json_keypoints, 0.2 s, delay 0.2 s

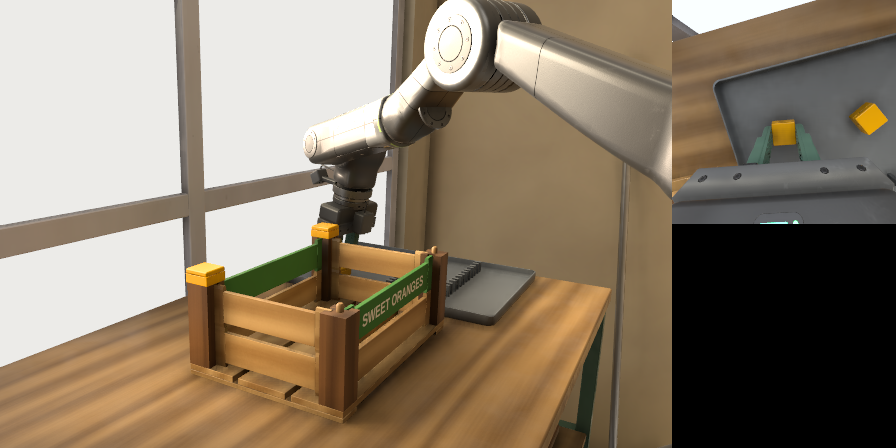R 846 89 25, 15 9 -99, 48 -88 0, 31. Base. Camera -106 479 331, 91 -36 -22, -37 -93 2
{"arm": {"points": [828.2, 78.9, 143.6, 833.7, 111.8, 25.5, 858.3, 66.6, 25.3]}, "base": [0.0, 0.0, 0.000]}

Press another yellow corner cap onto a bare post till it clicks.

{"arm": {"points": [817.3, 83.4, 215.2, 825.2, 111.9, 97.1, 845.1, 75.4, 96.9]}, "base": [-0.1, 0.2, 0.000]}
